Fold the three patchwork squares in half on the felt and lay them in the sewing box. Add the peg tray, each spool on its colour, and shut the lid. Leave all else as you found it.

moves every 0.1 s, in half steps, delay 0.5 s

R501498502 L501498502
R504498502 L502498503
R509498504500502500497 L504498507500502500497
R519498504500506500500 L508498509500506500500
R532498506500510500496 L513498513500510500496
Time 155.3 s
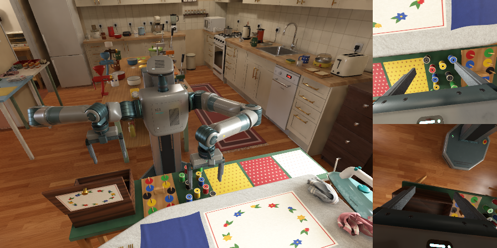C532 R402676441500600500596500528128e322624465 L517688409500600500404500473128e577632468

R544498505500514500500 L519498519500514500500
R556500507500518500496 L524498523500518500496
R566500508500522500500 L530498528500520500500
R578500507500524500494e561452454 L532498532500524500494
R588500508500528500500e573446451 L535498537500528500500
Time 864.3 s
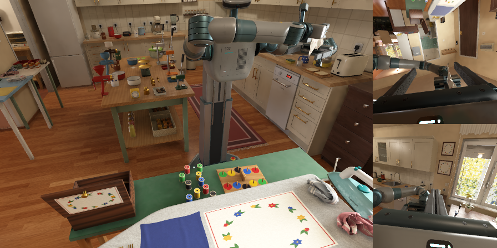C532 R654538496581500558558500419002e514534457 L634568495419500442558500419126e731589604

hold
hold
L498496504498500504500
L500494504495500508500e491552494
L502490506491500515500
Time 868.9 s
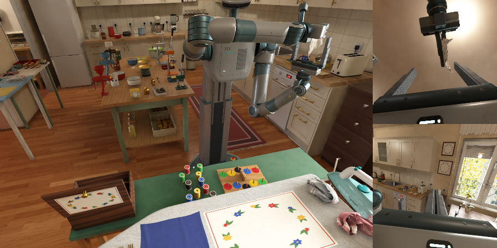C532 R654538496581499558558500419002e514534457 L647548502490401493558500419126e619675556

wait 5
L500496500498500501494e506498494
L502496496497500502480e508498490
L508492490496500505500e507494481
L509492485494500506500e507492477
L509492487e515496483
Le528500496
L502496499499500503484e538504507
L504494495498500504500e521498496
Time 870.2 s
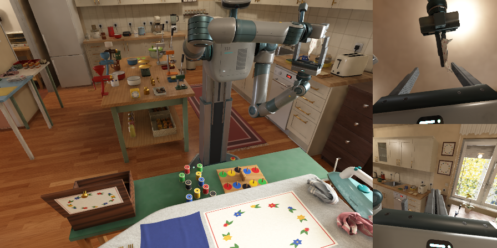C532 R654538496581499558558500419002e514534457 L647548501491401493558500419106e620675556

L509492487496500505486e494490475
L512490481495500508500e481484460
L512488478494500509494e483484459
L510490479495500508500
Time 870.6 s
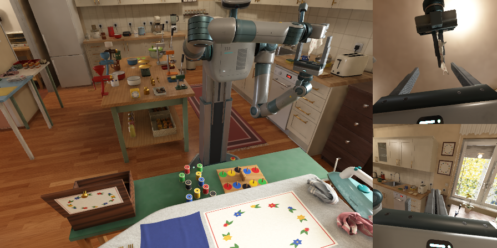C532 R654538496581499558558500419002e514534457 L648547499493400496558500419106e622674553

L509492485496500505500
L507494493498500504500
hold
hold
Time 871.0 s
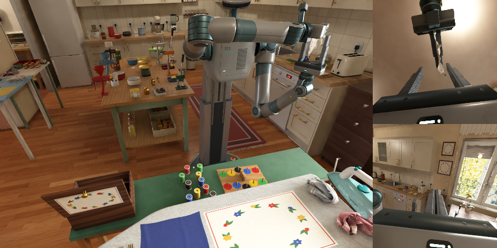C532 R654538496581500558558500419002e514534457 L650546497496400498558500419076e623674551

hold
hold
hold
hold
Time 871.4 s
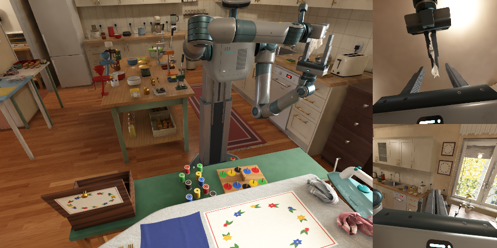C532 R654538496581499558558500419002e514534457 L652545494499400500558500419070e622672547

L500500504
hold
hold
L499498503
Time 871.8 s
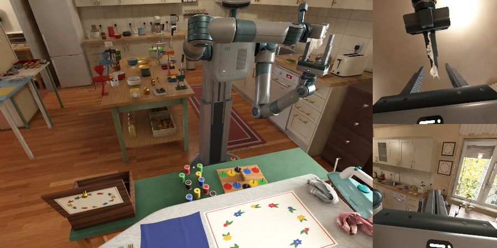C532 R654538496581499558558500419002e514534457 L652545493500400500558500419070e621672546

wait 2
L499494503500500500485
L499488503500500500470
L498484504
L498484504500500500488
L498486501
L498488501
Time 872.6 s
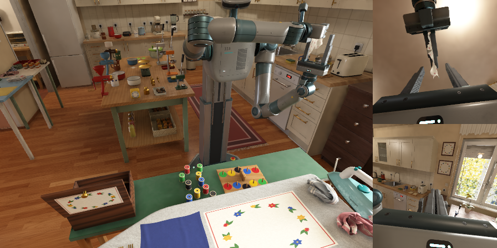C532 R654538496581499558558500419002e514534457 L652545494500400500558500419070e621672546

hold
hold
hold
L499498503500500500490
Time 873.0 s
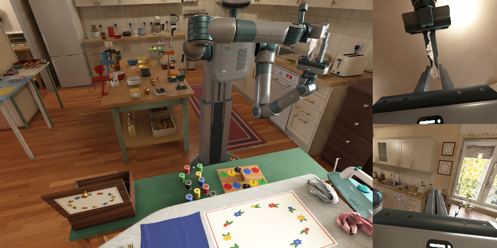C532 R654538496581499558558500419002e514534457 L652543494500400500558500419028e622671545

hold
hold
hold
L499498503500500500492
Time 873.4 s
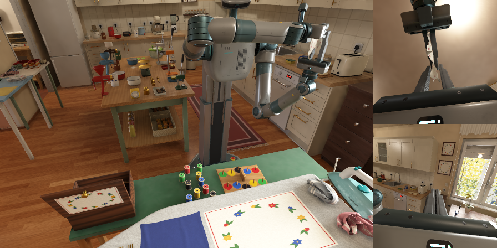C532 R654538496581499558558500419002e514534457 L652542493500400500558500419028e622671544

hold
hold
hold
L499498503500500500497
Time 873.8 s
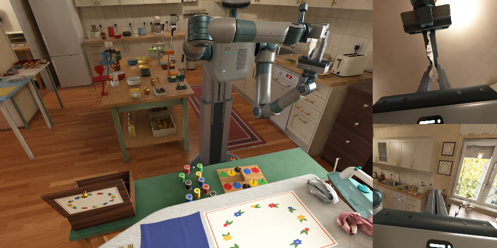C532 R654538496581499558558500419002e514534457 L652542493500400500558500419018e622671544

hold
L499498503500500500495
hold
L499500503
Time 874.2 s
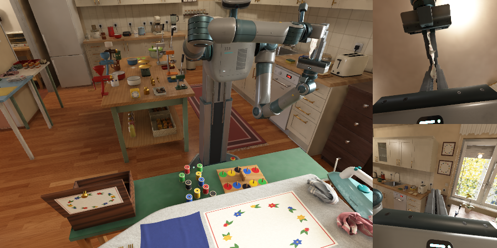C532 R654538496581499558558500419002e514534457 L652542493500400500558500419010e622671544

hold
hold
L499498503
hold
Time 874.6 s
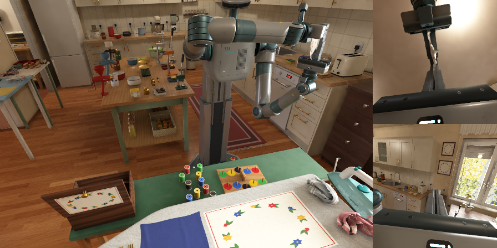C532 R654538496581499558558500419002e514534457 L652542493500400500558500419002e622671544

hold
R498498504500500500512
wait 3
R499498503500500500529
hold
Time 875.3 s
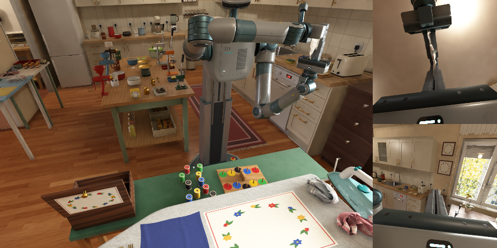C532 R654538496581500558558500419002e514534457 L652542494500400500558500419002e622671544

hold
hold
R499498503500500500527
hold
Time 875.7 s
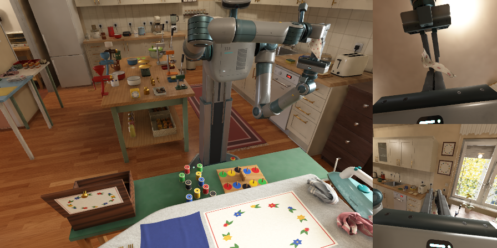C532 R654538496581499558558500419028e514534457 L652542493500400500558500419002e622671544

hold
hold
R499500503500500500524 L498498504501500497500
L497498502503500493500
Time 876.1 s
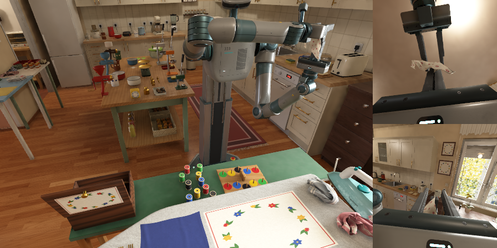C532 R654538496581499558558500419057e514534457 L652542493500400500558500419002e622671544

R499500503500500500522 L496498500507500489500e529504508
R499498503 L494498499513500483500e544506513
R499498503499500498509 L493498500516500476500e559506519
L492498498519500474500e576506523
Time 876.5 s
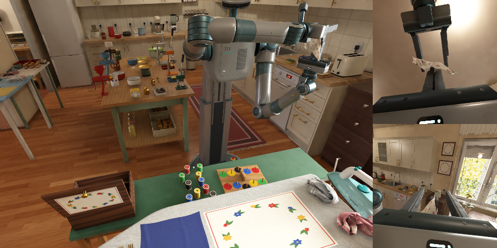C532 R654538496581499558558500419084e514534457 L652542493500400500558500419002e622671544

L492498498520500471500e585504526
L492498495521500473500e587502525
R498500504 L491496496520500471500e589498524
R498502504 L491498496520498471500e594492525
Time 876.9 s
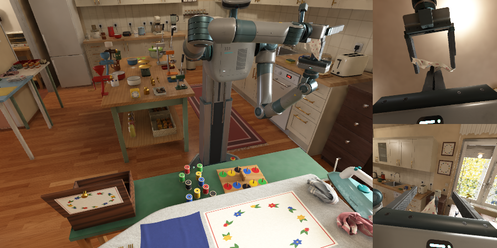C532 R654538496581499558558500419126e514534457 L651542493493400495558500419002e626672546

R498502504 L491498496520498471500e606486532
R499504503 L489498498521500470500e623480540
R499506503 L489500498523500469500
R499508503 L492500498523500469500
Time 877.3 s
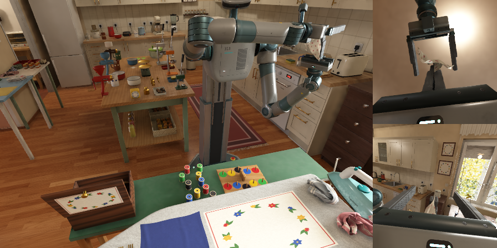C532 R654538496581499558558499419126e514534457 L650542492478404484558500419002e639673550

R498508504 L492500498523500469500
R497508502 L491500496523500469500
R497508502 L489500498523500469500
R496508500 L489500498521500470500
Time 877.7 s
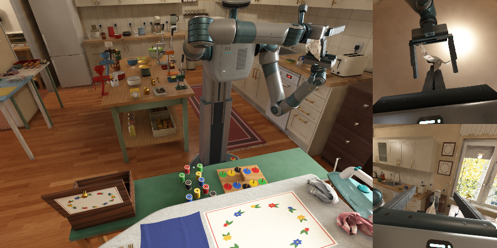C532 R654539496581499558558499419126e514535457 L649542491463411473558500419002e656671556

R497510502 L489502498520500468500
R497512502 L490502499521500470500
R497514502 L492502498521500470500
R498516504 L492502498521500470500
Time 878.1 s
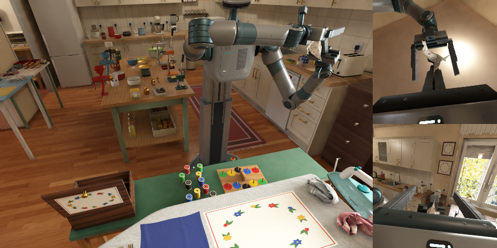C532 R654541496581499558558499419126e514536457 L648542490448423463558500419002e679663565

R498520504 L492502498521500470500
R500524504 L493502500521498470500
R500526504 L493502500521498470500
R502528506e510512496 L493504500521500470500
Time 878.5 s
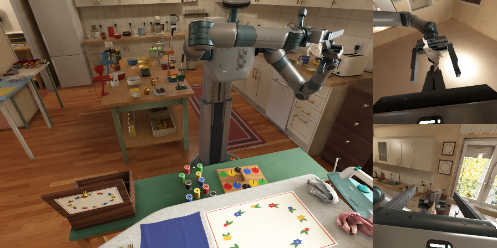C532 R655543496581499558558499419126e514537456 L647543490436438454558500419002e700650574

R502530506e510512496 L494504502520500471500
R502532506e510514496 L494504502519500474500
R502532506e510524494 L496502500516500476500
R502532506e510526494 L496502500515500479500
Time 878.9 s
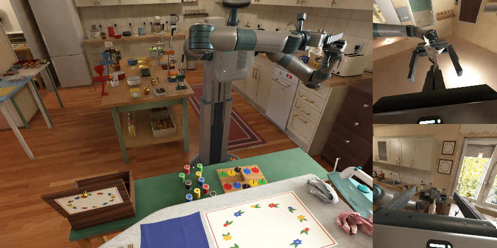C532 R655546496581499558558499419126e514540455 L646543489427456448559500419002e715633582

R501534509498500501500e510526494 L496502500513500483500
R501538513e509532492 L494502502511500484500e520436513
R500542522e509536492 L495502503509500485500
R499546529 L497500502509500487500
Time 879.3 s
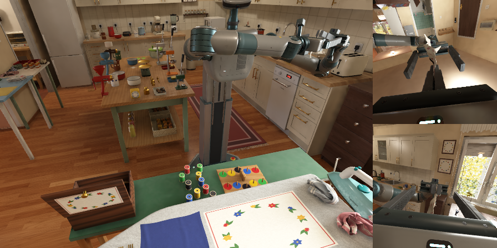C532 R656551497581499558558499419126e515542454 L645544489422474444559500419002e725615588

R496550535 L497500502509500487500
R496550538 L498500501509500487500
R495550541 L497500502507498489500
R494544539 L498500504506498491500
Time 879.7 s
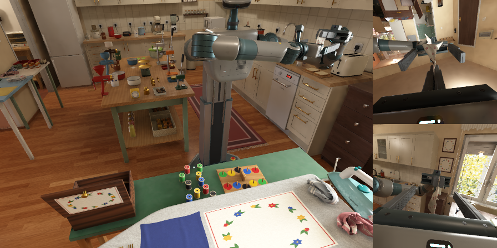C532 R657557498581500558558499419126e516547453 L645545489420486442558500419002e729603590

R495538537 L496500505506500494500
R497528528 L496500505504500495500
R496518519
hold
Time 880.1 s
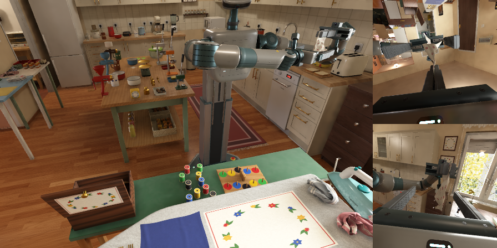C532 R657566503581500558558499419126e517554452 L645545488419494442558500419002e731595592

hold
hold
hold
hold
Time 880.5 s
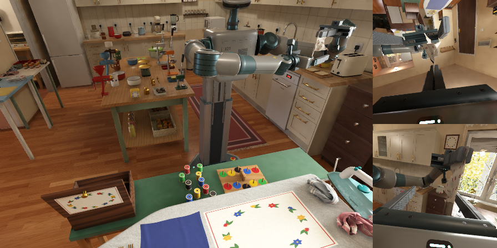C532 R656572508581500558558499419126e518562451 L645546489419499441559500419002e732591592

hold
L494498502
hold
hold
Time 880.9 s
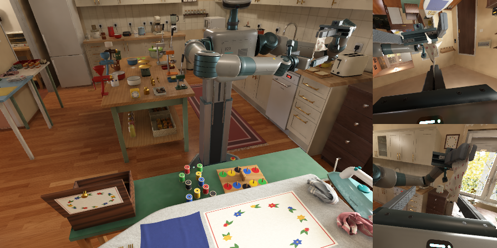C532 R656573509581500558558499419126e519563451 L645546489419500441559500419002e732591592

hold
hold
hold
hold
hold
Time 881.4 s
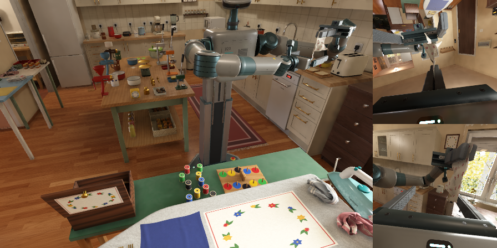C532 R656573509581500558558499419126e519563451 L645546489419500441559500419002e732591592

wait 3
R501502497
R506508491
R513516480
R518524472
R521528466
R522530464e527510502
R520524471
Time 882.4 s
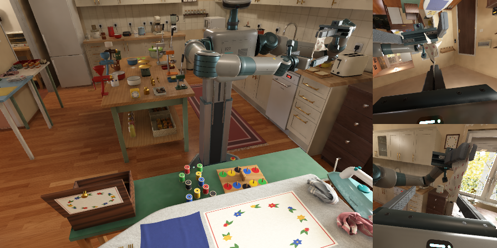C532 R656573509581500558558499419126e519563451 L645546489419500441559500419002e732591592

R514518477
R507510489
hold
hold
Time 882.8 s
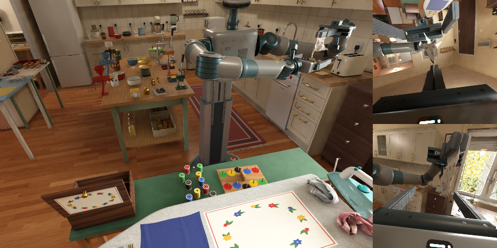C532 R659576505581500558558499419126e521565451 L645546489419500441559500419002e732591592

hold
R503498493
R509498485
R520498468
